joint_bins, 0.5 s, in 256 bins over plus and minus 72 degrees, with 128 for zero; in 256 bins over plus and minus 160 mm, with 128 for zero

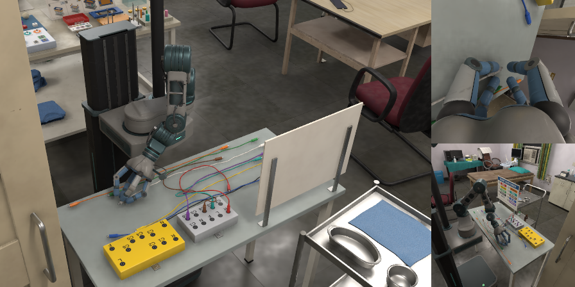R joints -76 117 36 135 35 -27 92, 302 -238 31, 11 -76 -64, -62 -56 55, 29, tips 0 -24 158, 24 0 157, 0 24 157, -24 0 157. Torso joints 580. Base. Camera 1520 -892 1289, -60 53 -60, 63 77 5

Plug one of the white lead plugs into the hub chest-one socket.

128 128 131 127 128 126 129 23 128 134 128 122 128 128 128 123 128 133 128 128 128 128 128 128
